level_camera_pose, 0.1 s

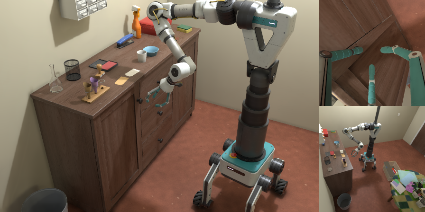R -46 1049 1645, -48 81 32, -17 27 -95, 50, tips 0 -31 200, 27 16 200, -27 16 200. Base. Camera 1317, -1 55 83, 100 1 0
R489762661452581532483527405050t500500500i500500500m500500500 B500500500

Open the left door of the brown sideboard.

R483765671449580532487530405050t500499500i501499500
